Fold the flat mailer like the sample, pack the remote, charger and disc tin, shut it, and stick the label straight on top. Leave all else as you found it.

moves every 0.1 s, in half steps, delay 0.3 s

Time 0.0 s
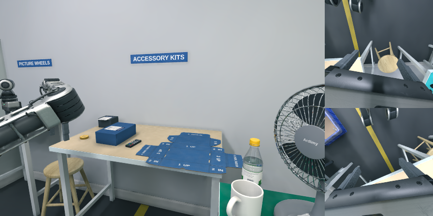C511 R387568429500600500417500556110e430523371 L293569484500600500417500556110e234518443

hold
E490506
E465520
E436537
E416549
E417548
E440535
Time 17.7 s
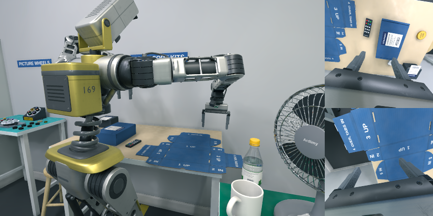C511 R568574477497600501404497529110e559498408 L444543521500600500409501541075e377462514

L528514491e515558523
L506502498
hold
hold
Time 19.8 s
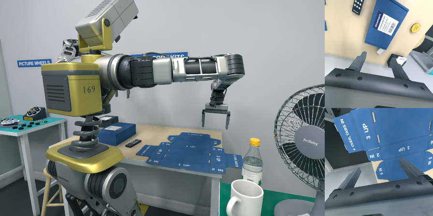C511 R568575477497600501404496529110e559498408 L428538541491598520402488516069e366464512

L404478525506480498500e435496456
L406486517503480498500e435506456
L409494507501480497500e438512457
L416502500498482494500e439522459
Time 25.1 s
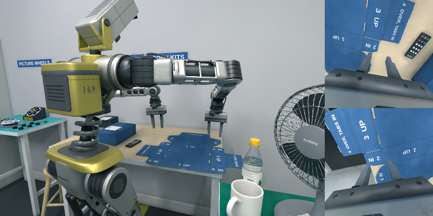C511 R568590477497600501404497529040e558506412 L495585499507600498404508528040e422529512

R500544500 L528564491
R500534500 L512546497501500502500
R500526500 L503532501
R500514500 L501516502
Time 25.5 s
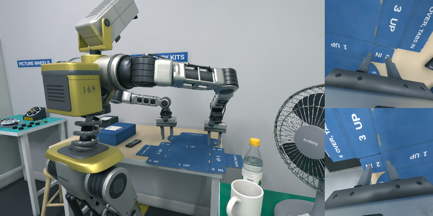C511 R568602477497600501404497529040e556512416 L507601495504600498404504529040e434534501

hold
hold
R497508502 L496506505499502498500e495496511
R493508504499502503500e498500508 L495506511499504498500
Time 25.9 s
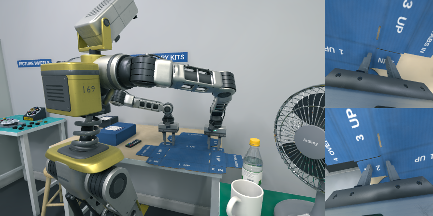C511 R568606477497600501404497529040e556514417 L507606495503600499404503529040e436535499

R487508506499504503500e498496511 L492508520500504500500
R484508508501506502500 L487508528500504500500
R479508509501506502500 L486508533500506500500
R478508510501506504500 L485508532500506500500
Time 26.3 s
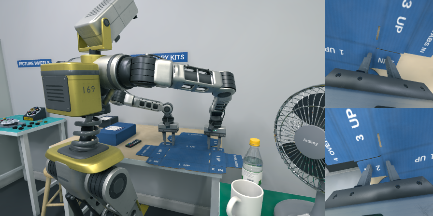C511 R568606478498600500405498530040e556513418 L507606495504600498405504531040e435534500

R479508509501504504500 L488508529503506501500
R481508508501504504500 L489508524
R484508505 L492508517500502500500
L494506513
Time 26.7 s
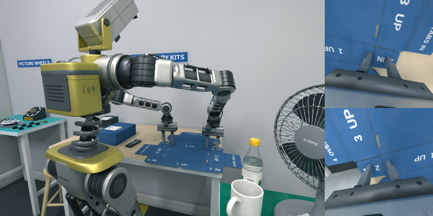C511 R565606479498600501406498534040e555513419 L506606499504600498406504534040e433534502

R489498502 L495498511
R498490501 L489490512
R540484488503500508500 L460486519499500496500
R576484477504500509500 L432486528497500492500
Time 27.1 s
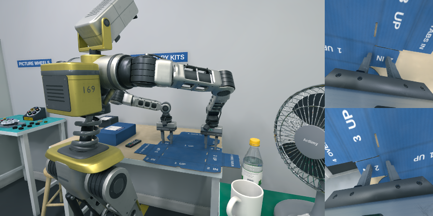C511 R564606480498600501407498536040e555513419 L505606501503600498407504536040e432534503

R561492479503500508500 L444494525497500492500
L478498510498500497500
hold
hold
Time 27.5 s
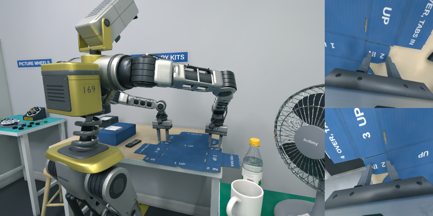C511 R573603477493600502407493535040e556514416 L495603506507600498407507536040e419535511

R508504497500496500500 L505504489500496500500
R514508496500494500500 L507508481500494500500
R509512496 L505510482
R503512501 L503510493
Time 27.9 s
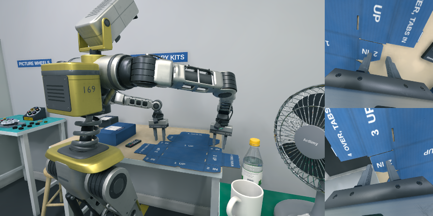C511 R574603477492600503407492535040e556514416 L494603506508600497407508535040e419535511

R501510502 L500512500
R498508501 L502512499
R486504504 L513508494
R477502508 L523502492
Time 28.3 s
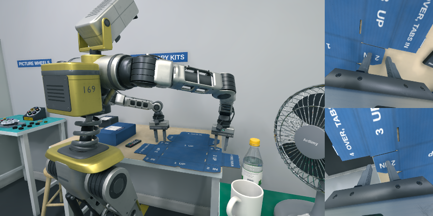C511 R576605476492600503406492533040e555516417 L495605504508600497406508533040e420536510

R483498507 L523498492
R491494504501500502500 L514492496499500496500
R487482506504498509500 L513478494497500488500
R484468508507498517500 L513464494494500480500
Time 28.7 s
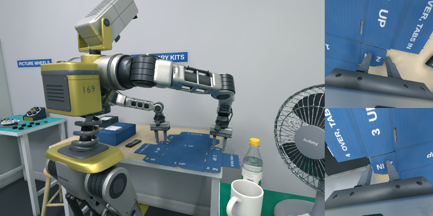C511 R574606477493600502406492533041e555515417 L497606503506600498406507533041e423536508

R478458510509498525500 L521456491491500475500e467492522
R473456513510498529500e503490491 L527452490490500471500e468492521
R467458515510498529500e503492493 L533452485490500471500
R461464516510498529500e501494494 L539458484490502471500
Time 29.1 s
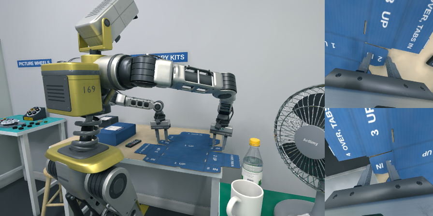C511 R573601477487599505407486533041e556514414 L498602503514599495407514532041e419535511

R456472517509498528500e501500497 L542470484490502473500
R462482515508498523500 L536480486490500478500
R501494502507498517500 L496494501493500483500
R544508487504498514500 L454508514496500486500
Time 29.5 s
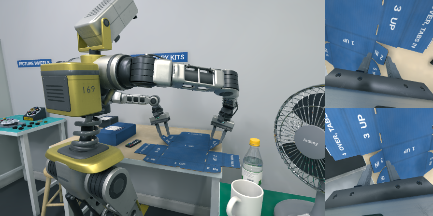C511 R568591478469595511411467531040e557512413 L503591501531594490411533531040e414534514

R557534481505500511500 L441532520496500491500
R541556485503500508500 L457554514497500492500
R513558494 L489558505
R484538505 L515540497
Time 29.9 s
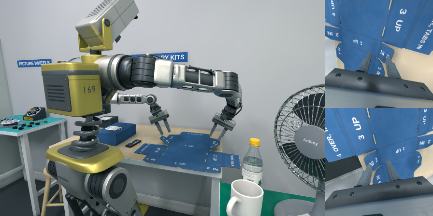C511 R572591478459590514415457529040e556516416 L500591502541590486415543530040e403538515

R464500511501500497500 L538500485499500503500
R452468517499500496500 L552468480501500504500
R446456519e521456467 L557454481
R443462519 L554462481
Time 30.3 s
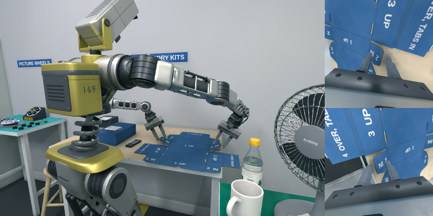C511 R572600477457589514416454529040e553521419 L498601503543589485416545529040e405541513

R441478520502502506500 L557476481498500494500e547488488
R439492521503500512500 L561492479497500488500e541498482
R441512520505500516500 L558512479495500484500
R447528518507500517500 L552528480493500483500
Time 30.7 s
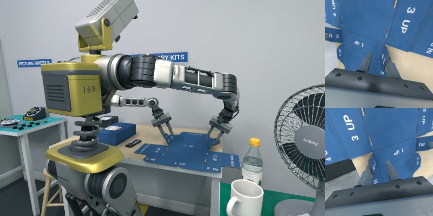C511 R561592481458590514415456529040e557514413 L510592499542590485415544529040e416538511

R460540512505500516500 L539538486496500486500
R475542509503500512500 L525540491498500489500
R486530504 L512530497498500494500
R496510501500500500500 L502512499
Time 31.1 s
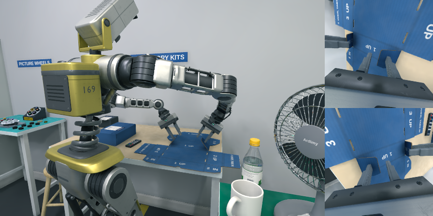C511 R550596485449584518421446527040e555519415 L522596494551584482421554528040e422542505

R511476491498500494500 L484474498502500506500
R522444476496500486500 L466444496504500514500
R535428451494500480500 L444430484508500519500
R536436428494500480500e521440424 L426436465509500521500e469466540
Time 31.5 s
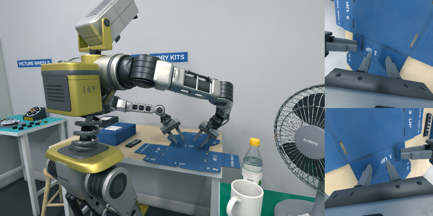C511 R547600486446582518422443527040e555520415 L524600494554582481422557527040e422543504

R535456408492500481500 L417454450507500522500e469474533
R531474398491500479500 L412474438507500522500e474484522
R527492391491500479500 L412494431507500522500
R524504391491498479500 L414506427507500522500
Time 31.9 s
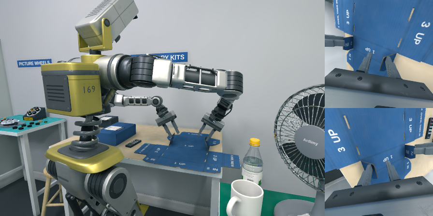C511 R554587474458590515415456529040e559509399 L511586489543589486416545530040e416536512

R517520391491498479500 L418520422507500524500
R510532395493500478500 L424534421507500524500
R502548401493500478500 L435550423507500522500e520524475
R497558411491500479500 L445560428507500522500e525526469
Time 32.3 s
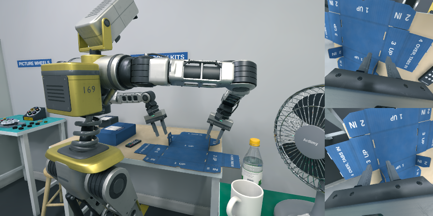C511 R560585451473596509409471531040e558505379 L493585474528595491410530532040e414537512

R493558431493500483500 L463558440506500520500
R491550451496500486500 L478550455504500514500
R494530473 L488530474503500508500
hold
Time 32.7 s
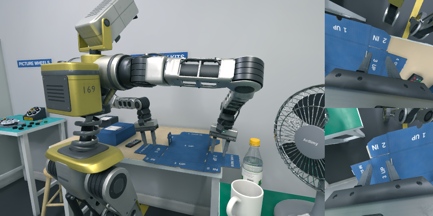C511 R560596431488599504406487532040e554505367 L480596458513599496406513533040e418543506

R500500500
hold
R500502500 L500502500
R499516498 L500516500
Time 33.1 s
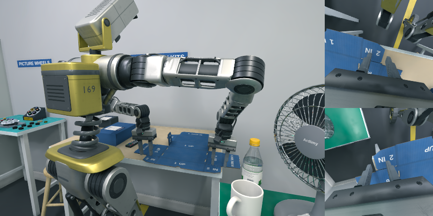C511 R559601426492600503406492532040e553505366 L478601454508600498406508533040e420545503

R498528497 L498530501500502500500
R498526497 L498526501
R497514499500502500500 L502516499
R486504504 L513508494
R477500508 L525502491
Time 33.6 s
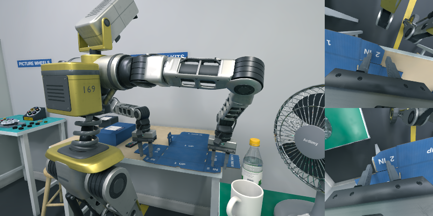C511 R559605426492600503406492532040e554506368 L478605454507600498406508534040e419547503

R481498508 L525498491498500497500
R492494503499500503500 L514492496497500495500
R489482505503498512500 L511478495496500486500
R484468505508498519500 L513464494494500480500
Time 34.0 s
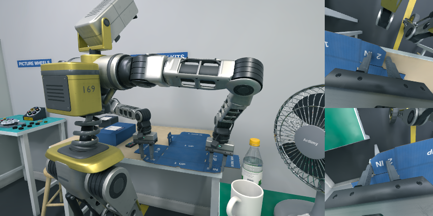C511 R556606427493600503406493533041e554506369 L480606453506600498406506534041e421547501

R478458507509500525500 L519456492491500475500e480490520
R473456510509500528500 L527452490489500472500e480490520
R467458512510498529500 L534452487489500469500
R461464514511498528500 L541458485490500471500
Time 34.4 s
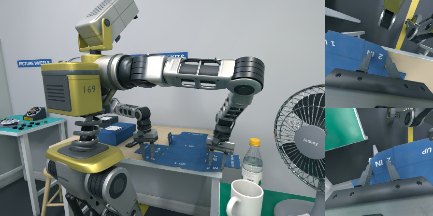C511 R556601427486599505407485533041e553504365 L480602453513599496407514533041e418546504

R457472514510498527500 L544468483490500473500
R463480513508498523500 L536478486491500475500
R502492499506498520500 L497492499492500481500
R544506483505500516500 L455506515494500487500
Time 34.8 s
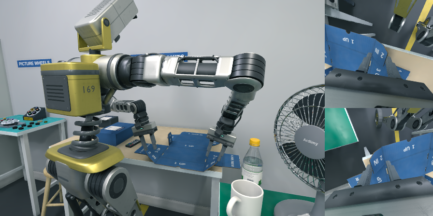C511 R551591428470595511411468532041e551503362 L485592451530595490411532532040e416544506

R556532480505500511500 L444532520496500491500e416510522
R542554487 L457556514497500492500e431514507
R512558497 L488558503
R486538504500500500500 L516538495
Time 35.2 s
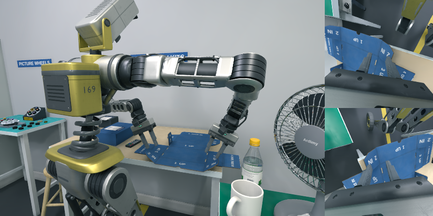C511 R554591427459590515415457530040e552504364 L482591453541590486415543530040e404547509

R463500513 L539498486501500502500
R450468519499500498500 L551466483
R446456519 L556456483501500502500
R441462520 L556464480e563486487
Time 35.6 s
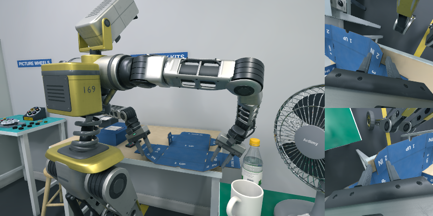C511 R555600427457589515416455529040e554506367 L481601453543589485416545530040e403549507

R441476520501500504500 L558476479499500496500e551492483
R441492522505500511500 L561492479495500489500e535502480
R442512521505500516500 L559512480495500484500
R447528518507500517500 L553528482493500483500
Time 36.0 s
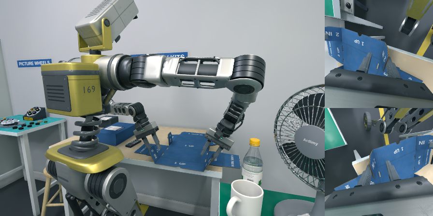C511 R545593430458590514415456530040e552504364 L491593449541590485415544530040e414548505

R460538512505500516500 L538538485495500484500
R474540508503500512500 L524540489497500488500
R486530504e509510525 L511530495
R498512501e505498511 L502510499
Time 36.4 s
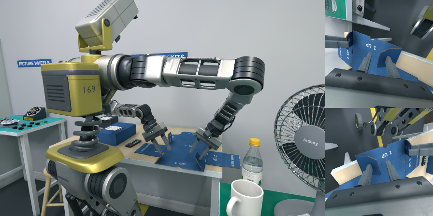C511 R532596435449584518421446528040e554506369 L504596445551584482421554528040e419551498

R513474498499500496500 L488474508502500506500
R531444496497500492500 L475446517504500514500e511466528
R554428498496500491500 L458428530507500517500e506454542
R572432500496500491500 L446430545506500520500e495454547
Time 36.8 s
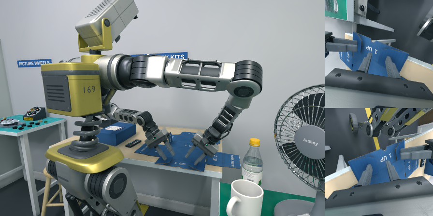C511 R530600436446582518423443527040e555507370 L506600444554582481423557528040e418552498

R588448507497500488500 L434448560507500522500e477458549
R600468511497500488500 L429468571508500523500e463460549
R605488514495500489500 L426488577508500523500e450464545
R605506517495500489500 L425504583508500523500
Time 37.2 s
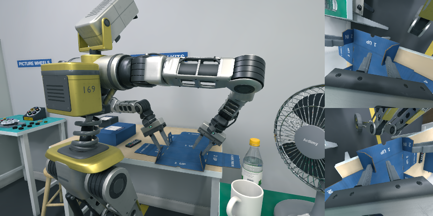C511 R542586435452586517419449529040e553504365 L497586451543589485416546530040e417543507

R603520518497500488500 L428520583508500523500
R600534521497500488500 L433532580508500523500
R591554522495500489500 L440552573508500523500
R578568520495500489500 L450564566507500522500
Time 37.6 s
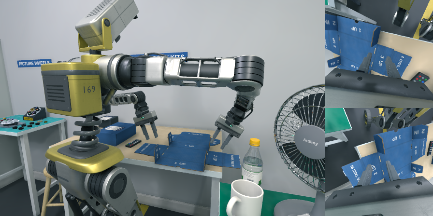C511 R564584439459590514415457530040e556504374 L481584468528596490410530532040e405537515

R557570518498500489500 L465566549507500517500
R537560512499500491500 L479556533506500513500e497504499
R519536507498500494500 L491534515503500508500
R507514503
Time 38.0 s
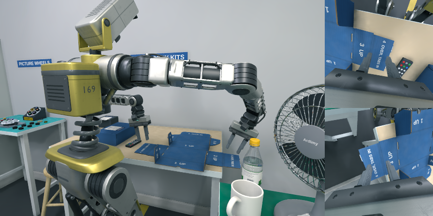C511 R582595443466593511412464531040e559510390 L469595482512599495407513533040e398537517

L500500500
hold
R500502500 L500502500
R502516499e499504510 L503516501
